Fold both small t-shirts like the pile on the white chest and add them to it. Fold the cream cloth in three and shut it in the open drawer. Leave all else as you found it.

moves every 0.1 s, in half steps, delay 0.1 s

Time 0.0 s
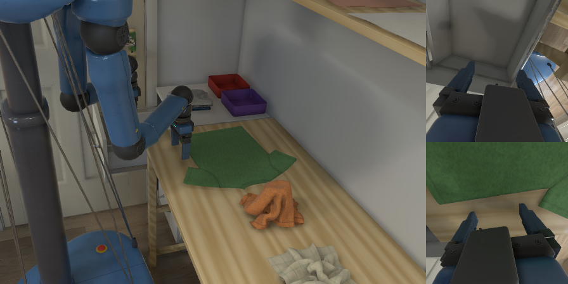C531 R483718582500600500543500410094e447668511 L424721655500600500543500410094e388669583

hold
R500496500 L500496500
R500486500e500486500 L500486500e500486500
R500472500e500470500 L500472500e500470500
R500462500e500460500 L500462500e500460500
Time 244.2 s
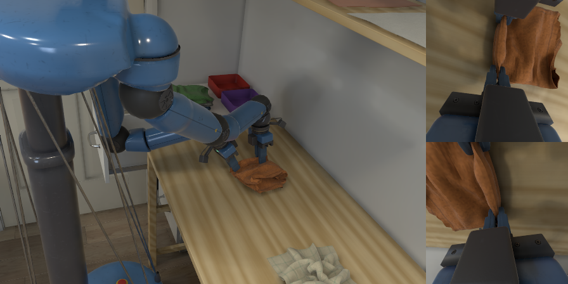C531 R561719575514599496452510587009e509651511 L536719560547587516548490413008e430686547

R502488494e499478497 L503482499e500474500
R501474496e500466500 L500468500e498464499
R499460497e498462499 L498456499e500460500
R498448499e498460499 L498448499e502458501
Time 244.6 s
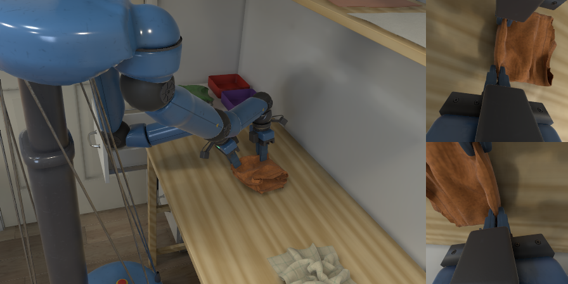C531 R561715574514599496452510587008e509647510 L536714560547587515547490413008e431682547

R500450500e498460499 L500450500e502458501
R500454500e500460500 L500456500e502460501
R500462500e500460500 L500462500e500460500
R500464500e500460500 L500462500e500460500
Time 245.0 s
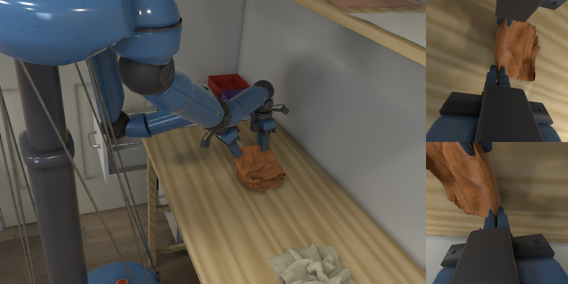C531 R561704574514599496452510587008e509638510 L536703560547587515547490413008e431672547

R500460500e500460500 L500460500e500460500
R500456500e500460500 L498458499e500460500
R500460500e500460500 L498460499e498460499
R500462500e500460500 L500462500e500460500
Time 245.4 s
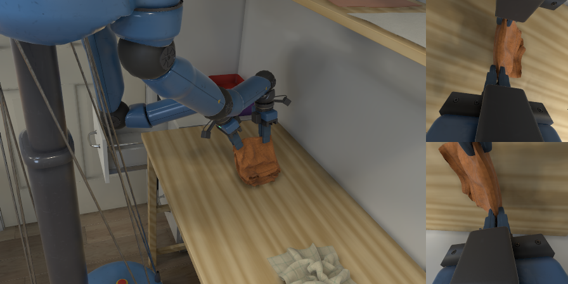C531 R561695574514599496452510587008e509629510 L536694560547587515547490413008e431663547

R500460500e500460500 L500460500e500460500
R500458500e498462499 L500458500e500460500
R500460500e498462499 L500460500e500460500
R498462499e500460500 L500462500e500460500
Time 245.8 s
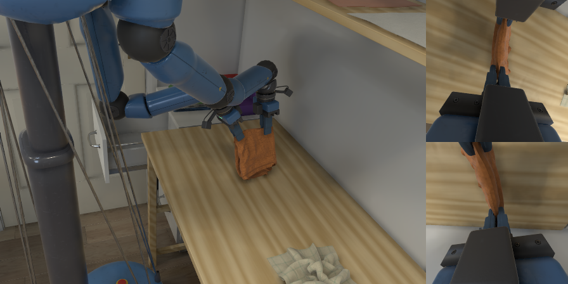C531 R561686574514599496452510587008e509620510 L536685560547587515547490413008e431654547

R498462499e500460500 L498462499e498460499
R500462500e500460500 L498462499e498460499
R500460500e500460500 L500460500e500460500
R500460500e500460500 L500460500e500460500
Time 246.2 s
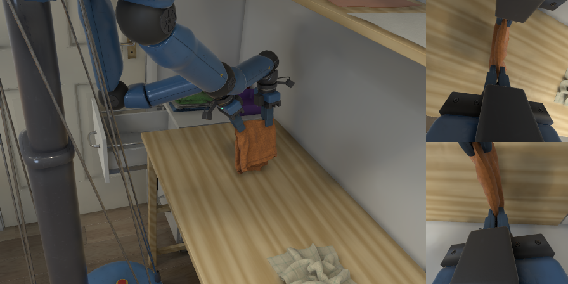C531 R561678574514599496452510587008e509611510 L536676560547587515547490413008e431646547

R500466500e500460500 L500466500e498460499
R500476500e501462503 L500478500e496464500
R500488500e500478500 L498488499e498480499
hold
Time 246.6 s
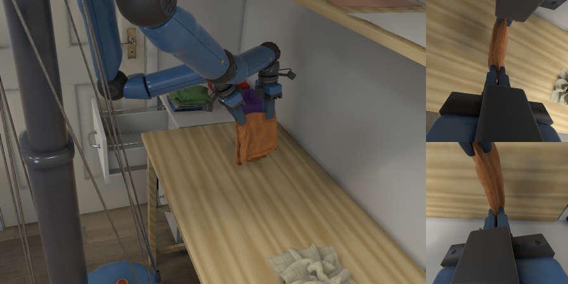C531 R561671574514599496452510587008e509602510 L536670560547587515547490413008e431637547

hold
hold
hold
hold
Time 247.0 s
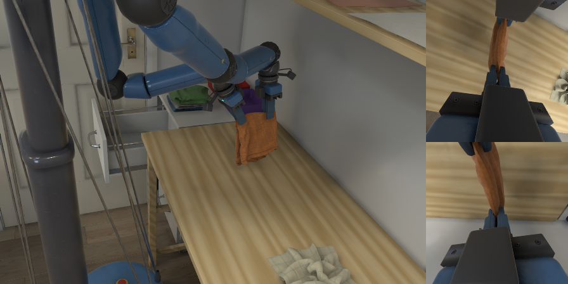C531 R561671574514599496452510587008e509601510 L536670560547587515547490413008e430636547

hold
hold
R500498500
hold
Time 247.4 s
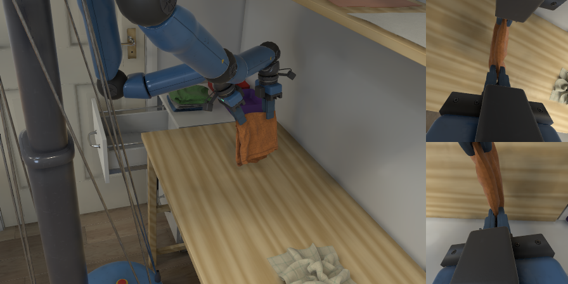C531 R561671574514599496452510587008e509601510 L536670560547587515547490413008e431636547

hold
hold
hold
hold
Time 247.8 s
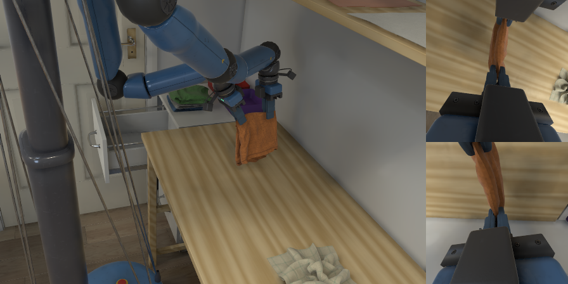C531 R561671574514599496452510587008e509601510 L536670560547587515547490413008e430636547

hold
R502496501500506500500 L500496506500504500500
R504494501501512503500 L499494515501510503500
R507490505502518507500 L499492521502518505500
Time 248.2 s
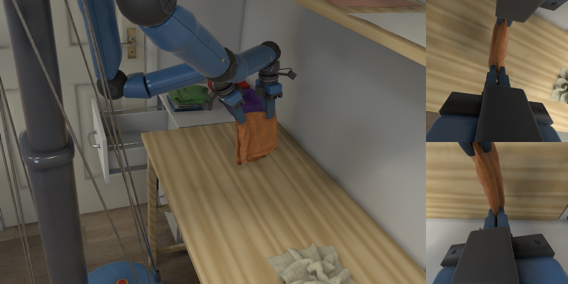C531 R561671574514599496455510589008e510601511 L536669561547587514545490411008e430636547

R508488507503524510500 L498490527504524506500
R508486507505528508500 L498488533506528507500
R506488507505530508500 L497488535505530508500
R505486508507532509500 L497490537507530509500
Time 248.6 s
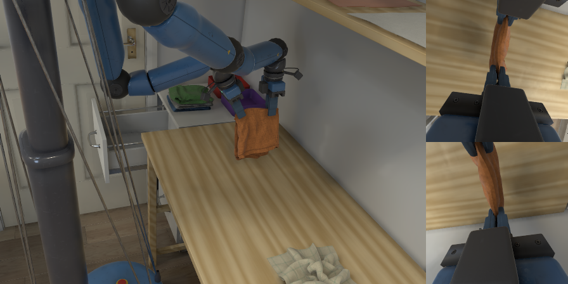C531 R563668576506600497472505596008e514595513 L536667568545589508528495404008e433636549

R505486510507532509500 L500490539508530507500
R505488510507530509500 L500490539508530507500
R505488510508530507500 L501488541509530505500
R502490511508530507500 L501490541509530505500
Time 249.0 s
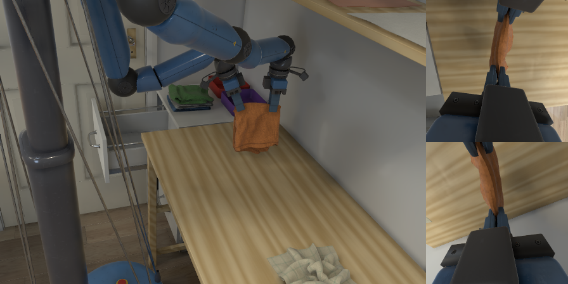C531 R564666578499600502496498600008e518588515 L536665577541591503505502400008e438635551

R501490513510528508500 L501490541509530505500
R499488515511528506500 L501490543511528506500
R499490515509530505500 L503492542511528504500
R499490515509530505500 L505492544509528504500
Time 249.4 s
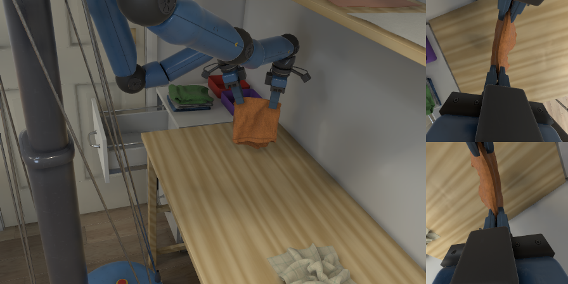C531 R564664581495599510518491598008e519588514 L536663586538593501482508402008e443634555

R496490516511528504500 L505492544509528504500
R495492518511528504500 L506490545512528502500
R495492519511528504500 L506492545512528502500
R494492521510528502500 L506492547512528502500
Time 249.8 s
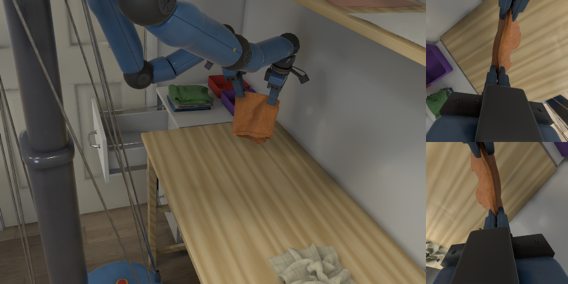C531 R564662585495598518540485590008e518592512 L538661596536593500461515409007e449632560

R493492523511528500500 L506492547510528502500
R493492525511526500500 L506494547510528502500
R491494524511526500500 L508494548513528501500
R491494524511528500500 L508494548511526498500
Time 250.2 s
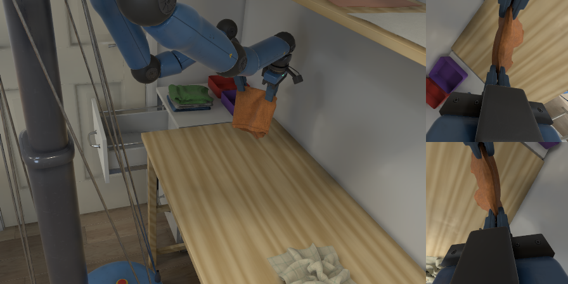C531 R562660590499596527558478579008e515596510 L539660607535594500442521421007e454629566

R492494527511528500500 L508494546511526498500
R491494531511526498500 L509494548511526498500
R489496530512526496500 L509496550511526498500
R488494532510526495500 L509496548511526498500
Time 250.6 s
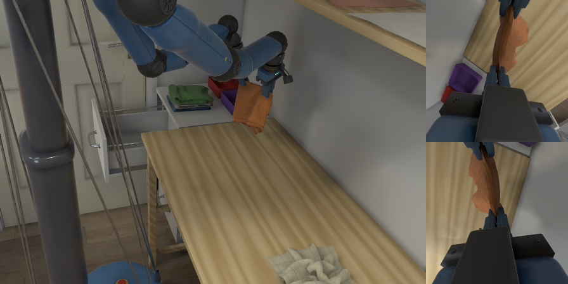C531 R560659596507594534572472563008e512599510 L541659618536593500428528437007e457626571

R487494534510526495500 L509494548512524496500
R487496534510526495500 L509496550510524495500
R487496534510524495500 L509496550510524495500
R487496534508522495500 L510496547510522495500
